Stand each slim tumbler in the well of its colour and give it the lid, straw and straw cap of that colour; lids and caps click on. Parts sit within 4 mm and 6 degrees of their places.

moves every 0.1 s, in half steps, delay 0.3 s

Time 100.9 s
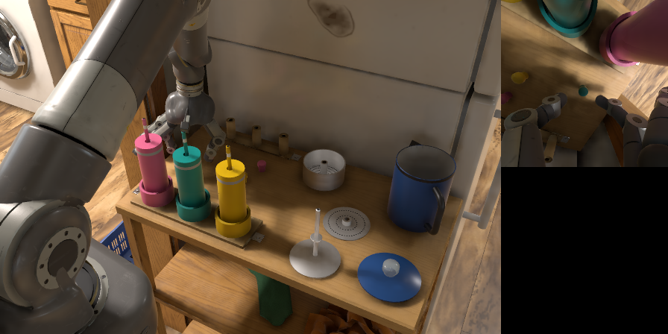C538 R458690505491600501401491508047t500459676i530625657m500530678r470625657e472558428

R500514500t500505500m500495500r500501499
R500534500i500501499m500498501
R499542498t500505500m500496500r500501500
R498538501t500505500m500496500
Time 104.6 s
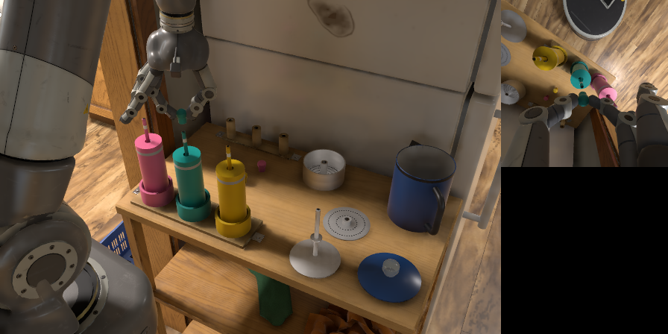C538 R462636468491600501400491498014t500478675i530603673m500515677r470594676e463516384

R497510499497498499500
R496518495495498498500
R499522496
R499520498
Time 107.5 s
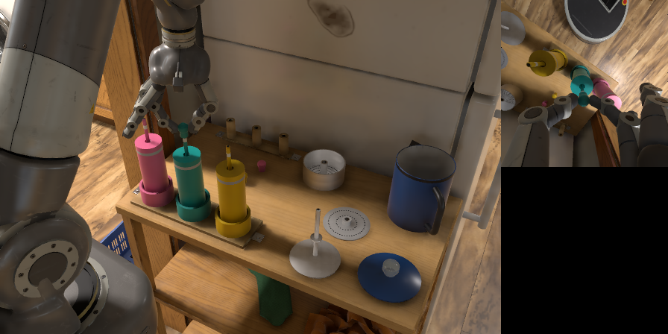C538 R462644468492600498400492497018t500477675i530603673m500518678r470594676e466519389

Ri500511492r500517491
Rt500495500i500516488r500521488
Ri500512491r500518488
R500498500i500510492r500514490
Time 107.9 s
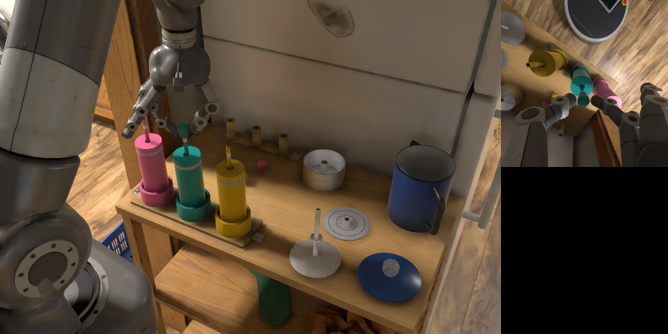C538 R462645468492600498400492497033t500469675i530610669m500526678r470604672e466519389

R503482501i500506495r500508493
R508462505r500504496
R526456525i500502498r500503497
R546464545r500503497
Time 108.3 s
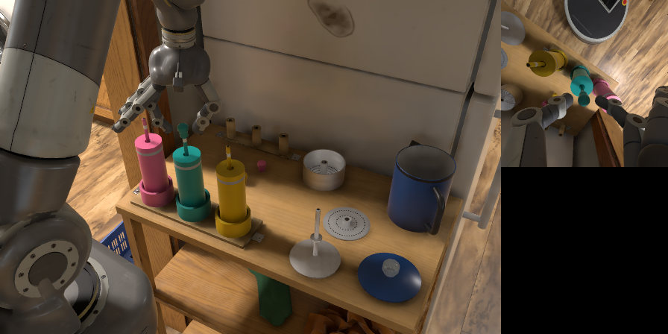C538 R462643468492600498400492497039t500468675i530623659m500530678r470622660e466518388

R562492561501500502500
R568518565503500501500i500502498
R567540563i500503497r500503497
R561554559
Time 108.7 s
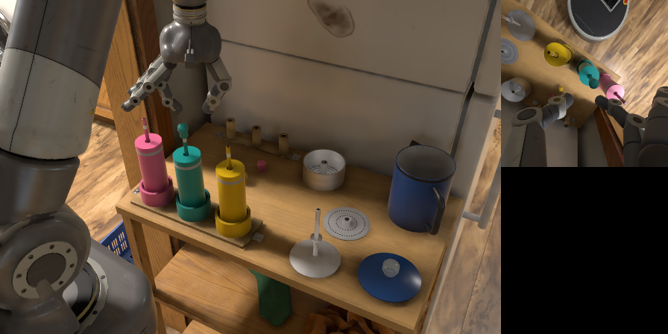C538 R473637479491600498400491497039t500468675i530622659m500530678r470620661e469521391

R552570551r500503497
R543582542r500503497
R532590531504500499500r500503497
R521596522i500504496r500503497
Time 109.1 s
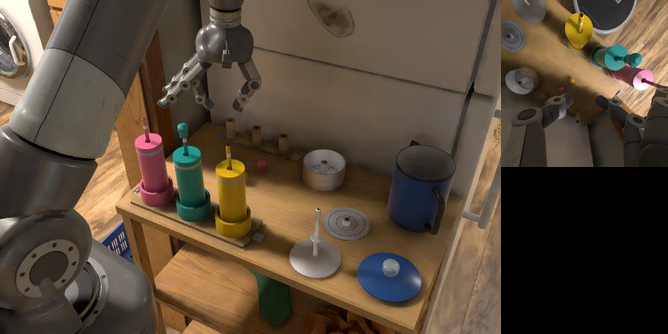C538 R484647490491600498400491497039t500468675i530622659m500530678r470618662e479534404

R513600512
R506602504
R501596502
R500586500r500506495
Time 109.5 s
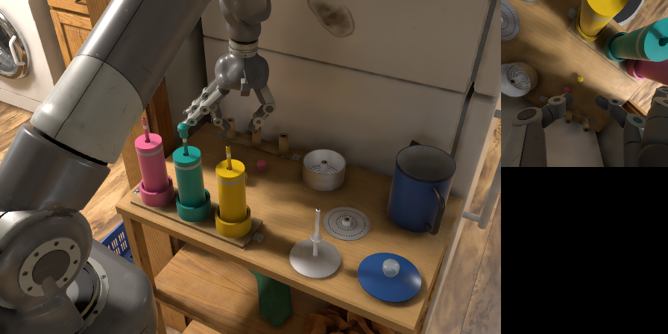C538 R490671495491600499400491497039t500468675i530622659m500530678r470616665e485547413

R499566498
R497546499
R497522499r500505496
R499506498r500505496
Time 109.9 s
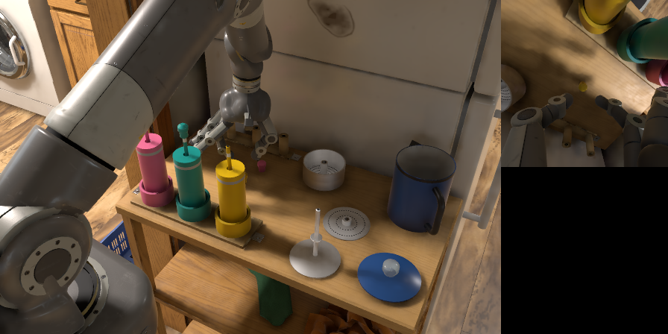C538 R490687495491600499400491497039t500468675i530622659m500530678r470617664e487557418

Rr500505496
Rr500504496
R500502500t500502500i500503498m500498500r500503497
R500520500t500504500m500496500
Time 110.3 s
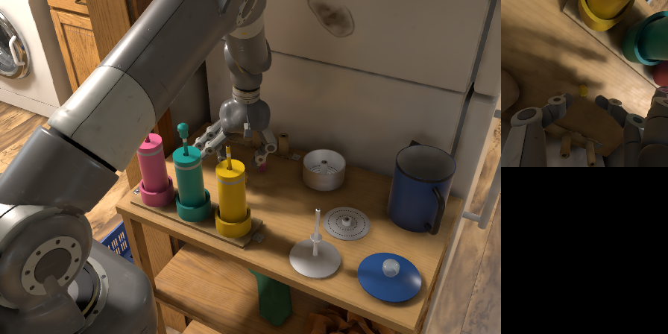C538 R490690495492600500400492497039t500468675i530622659m500530678r470622659e488558419

R500538500501502502500
R500544500t500504501m500496501
R500538500500500500500t500504501m500496501
R500522500t500504500m500496500
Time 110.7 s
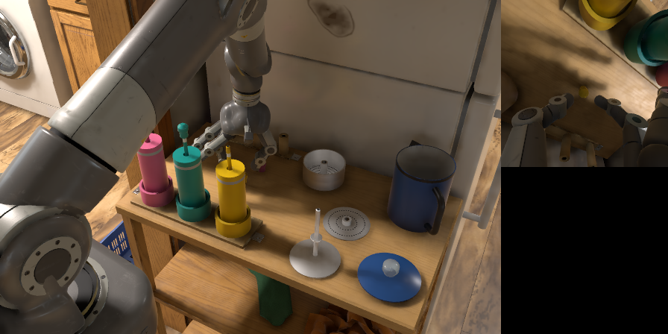C538 R490695495491600500400491498032t500471675i530624657m500527678r470624657e488561420

R500506500t500505500m500494500
Rt500505500m500494500
Rt500505500m500495500
Rt500505500m500494500
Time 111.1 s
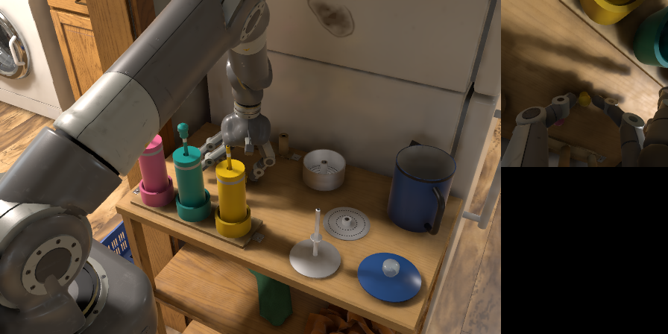C538 R490699495491600500400491497025t500474676i530625657m500523678r470624657e489565422

Rt500504498i500499501m500493497
Rt500514494i500494505m500477490r500495505
Rt500524489i500493506m500463480r500493506
Rt500527487i500492506m500460477r500493506
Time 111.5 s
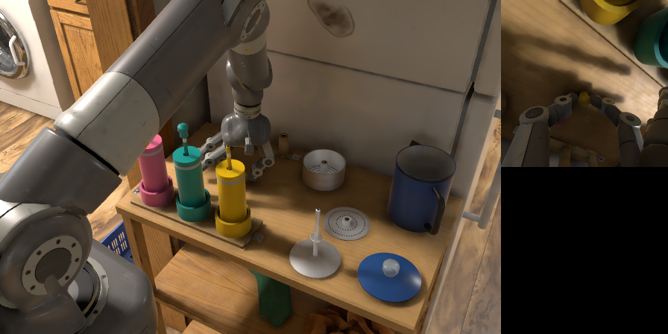C538 R490699495491600500400491497018t500478676i530625657m500519679r470624657e489565421

Rt500527487i500492506m500460477r500492506
R500498500i500492506r500492506
R500486500i500492505r500492506
R500470500i500492505r500492505
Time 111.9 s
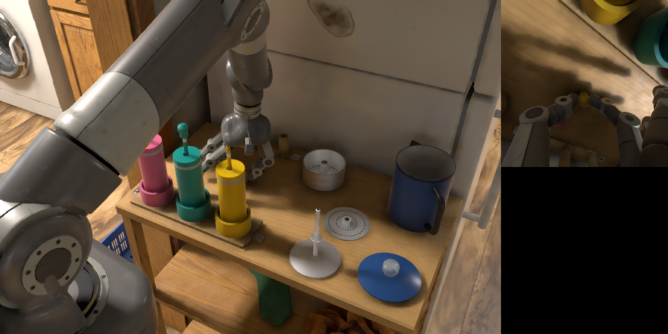C538 R490699495491600500400491497014t500479675i530616664m500517678r470617663e489565421

R500446500i500492505r500492505
R500426500i500492505r500493504
R500410500i500492505r500492504
R500402500i500491504
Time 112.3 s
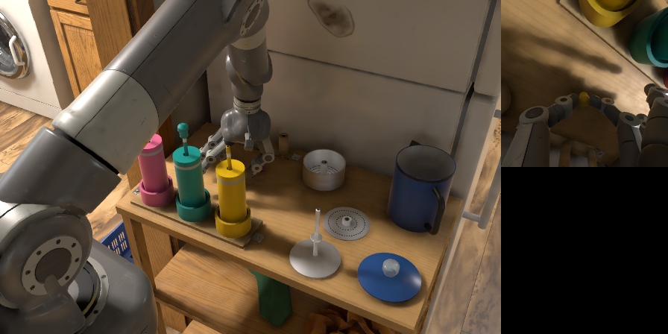C538 R490693495491600500400491497014t500479675i530607670m500517678r470607670e488560420

R499398498r500494503
R501398496i500495502r500494503
R499400492
R497400486
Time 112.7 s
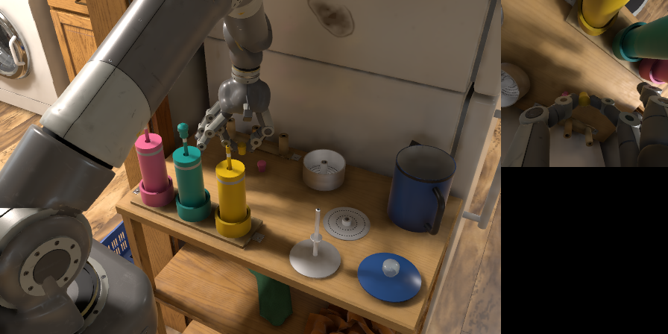C538 R490672495491600500400491497014t500479675i530596675m500517678r470599674e485548413

R497404474
R497408461
R492420443498496501500
R491434427498492501500
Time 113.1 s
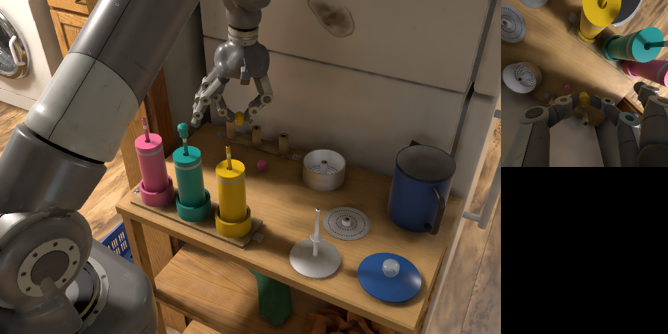C538 R490650492491600500400491497014t500479675i530595676m500517678r470595676e481536404

R490456414498490501500
R490474406498490501500
R489488404498492501500
R489498410498492501500
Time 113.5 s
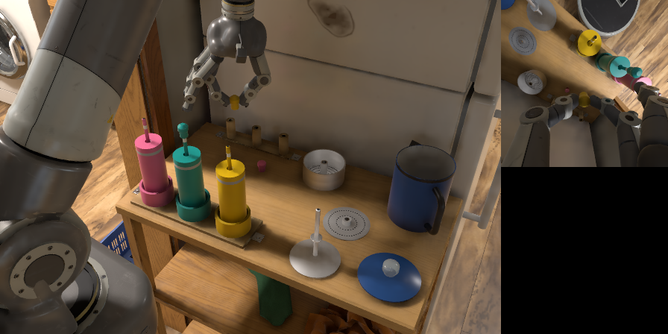C538 R488635476492600500401492492014t500479675i530595676m500517678r470595676e475523389

R490510431
R495520455
R499516479
hold
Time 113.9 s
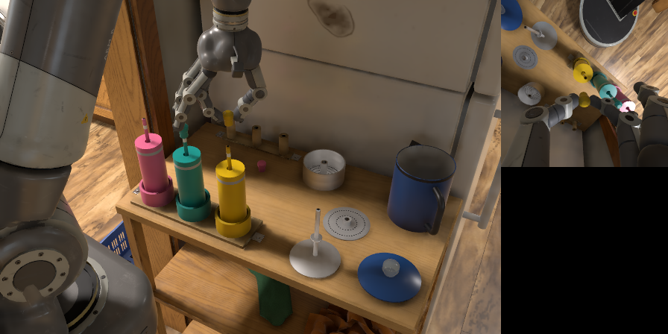C538 R485635457492600499401492487014t500479675i530595676m500517678r470595676e468515377

hold
hold
R502510499
R501520497
R501524496
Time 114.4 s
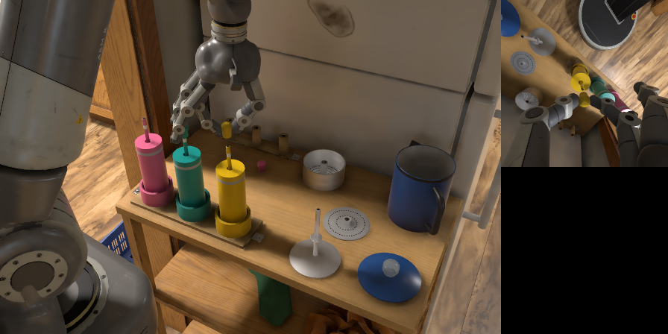C538 R485636455491600499401491487014t500479675i530595676m500517678r470595676e468514376

R501522496
R499520498
R499518498
R500518500
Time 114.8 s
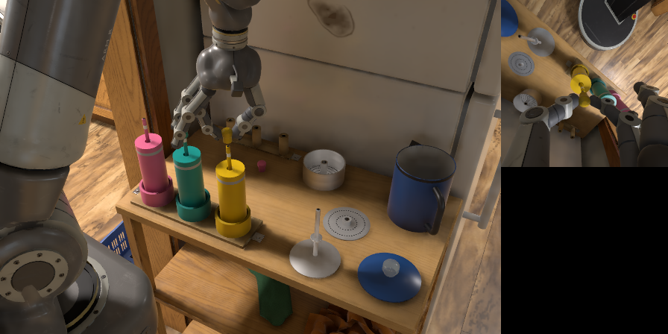C538 R485640454491600499401491487014t500479675i530595676m500517678r470595676e470515377

R500518500
R500520500
R499526498
R499530498
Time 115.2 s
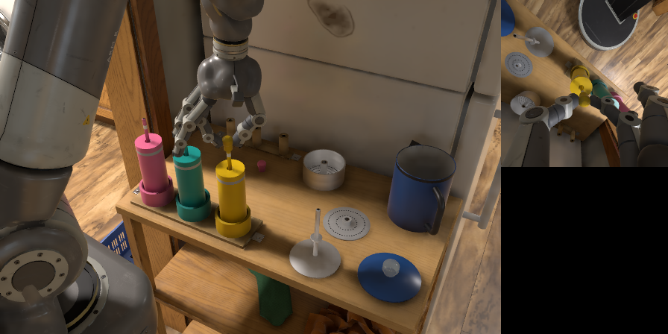C538 R485645454491600499401491487014t500480675i530595676m500517677r470595676e471517379

R499532498
R497532499
R497528499
R497516499
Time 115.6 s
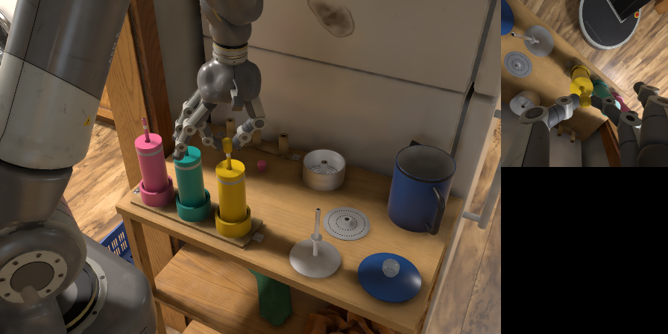C538 R485646454492600499401492487014t500481673i530595676m500519676r470595676e472517379

R501490502t500523490m500463481
R503474501
R504478505
R503490508
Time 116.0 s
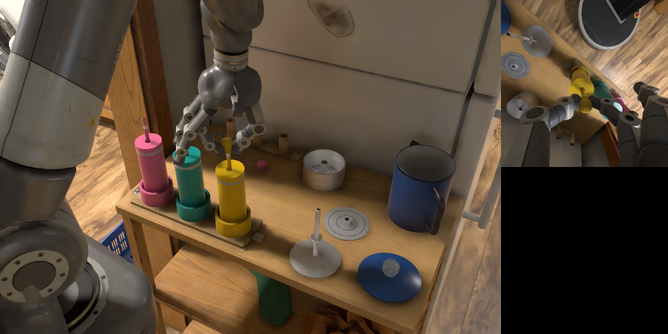C538 R485648454491600498401491487008t500483673i530595676m500515676r470595676e472517379

hold
hold
hold
hold
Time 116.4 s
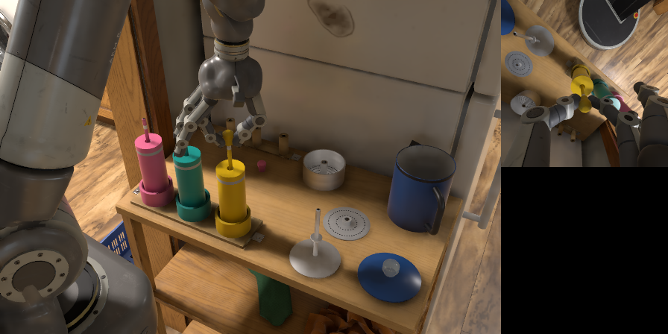C538 R485644455491600499401491487008t500482674i530595676m500514677r470595676e472517379

R499506498
R499512496
R499516496
R500514500
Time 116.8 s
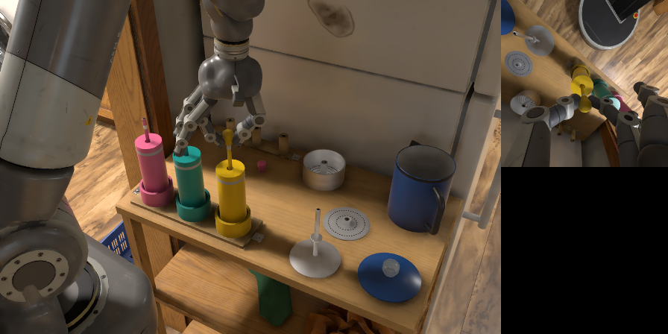C538 R485644455491600499401491487008t500482674i530595676m500515677r470595676e472517379

R500508500
hold
hold
hold
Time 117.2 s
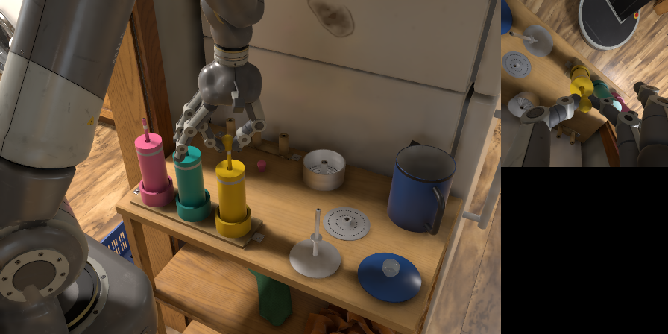C538 R485647455491600498401491487008t500483674i530595676m500515677r470595676e473518380

R500502500t500512495m500480491
R500504500t500501500m500499500
R502504499t500498500m500501500
Rt500497500m500502500
Rt500496500m500503500
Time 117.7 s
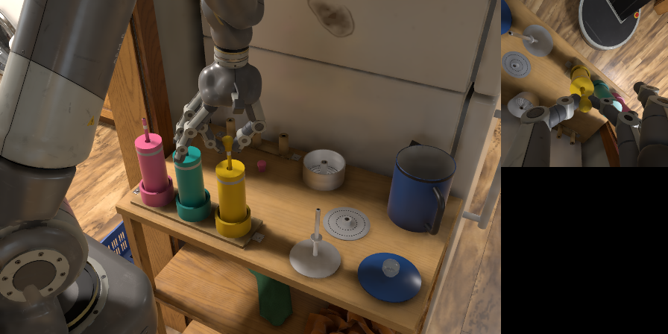C538 R485648455491600499401491487010t500482674i530595676m500515677r470595676e473518380

Rt500491501i500509496m500509500r500508496
Rt500489501i500517491m500513500r500517491
Rt500491501i500517491m500510500r500523486
Ri500516489r500519487
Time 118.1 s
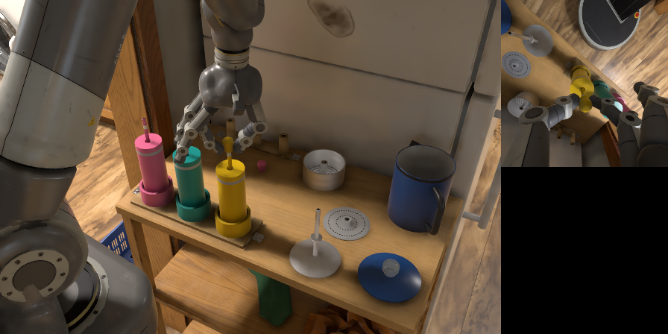C538 R485648455491600499401491487018t500478674i530596676m500520677r470596676e473518380

Ri500515489r500512491
R499490503i500512491r500508493
R499468504r500505495
R504448516i500503497
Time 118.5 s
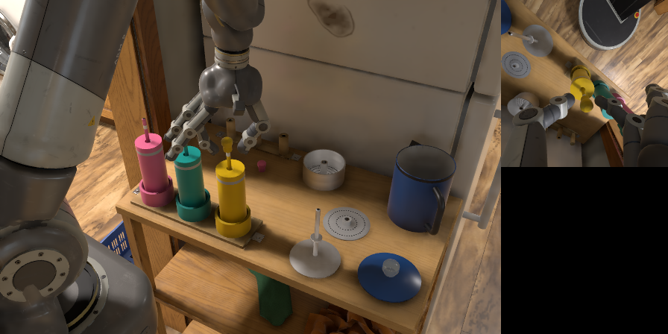C538 R485648455491600499401491487036t500469675i530616664m500529678r470619662e473518380

R509436537
R516446562500502500500i500503497r500502499
R522474584500508500500
R526502595500514500500
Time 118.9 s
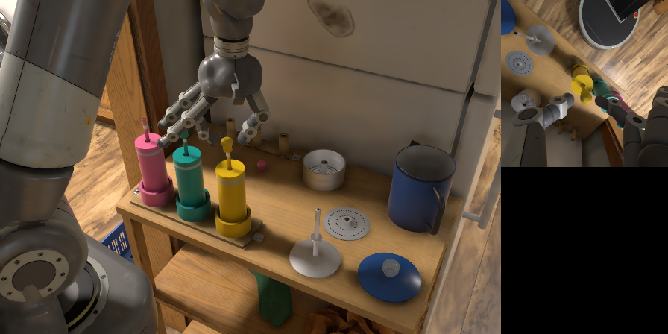C538 R486640457491600499401491487037t500469675i530622659m500530678r470623658e471516379

R526524597500514500500i500504496
R524540591500512500500
R523556583502512499500
R522568573502510499500i500504496
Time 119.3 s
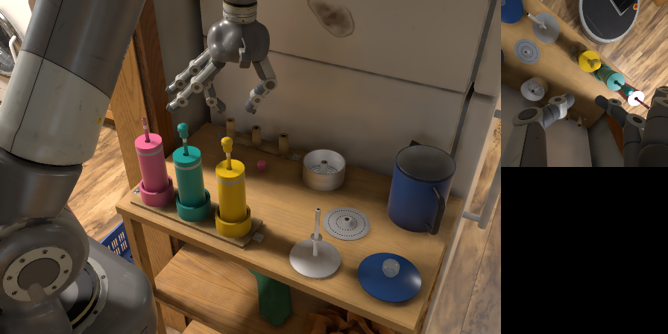C538 R491636478491600499401491495037t500469675i530622659m500530678r470625657e477525392

R520580561i500503497
R518588551
R517594541
R517598534i500503497
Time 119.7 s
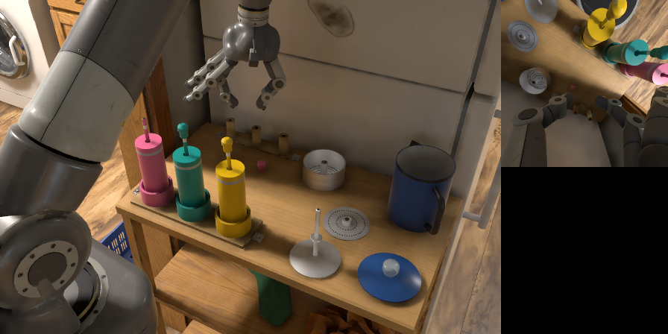C538 R496650494490600499400490502037t500469675i530622660m500530678r470625657e483540407

R514600527
R512598521e519568529
R511592517e516564526
R509576514i500503497e510554522
